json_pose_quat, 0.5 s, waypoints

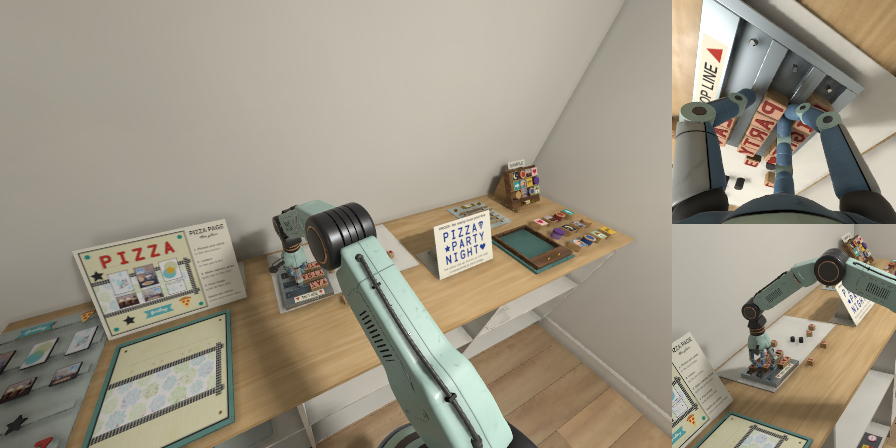R 620 104 46, -2 -2 -100, 100 -3 -2, 27, tips 0 -44 147, 6 6 146, -10 6 146. Base. Camera 49 177 736, 73 -30 -62, -38 -93 0
{"arm": {"position": [0.620, 0.104, 0.046], "rotation": [0.000, 0.717, 0.697, -0.015], "gripper": 0.027, "thumb": [0.000, -0.044, 0.147], "index": [0.006, 0.006, 0.146], "middle": [-0.010, 0.006, 0.146]}, "base": [0.000, 0.000, 0.000]}

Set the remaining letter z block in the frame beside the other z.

{"arm": {"position": [0.619, 0.096, 0.062], "rotation": [0.000, 0.711, 0.703, -0.015], "gripper": 0.032, "index": [0.013, 0.007, 0.147], "middle": [-0.011, 0.007, 0.146]}}
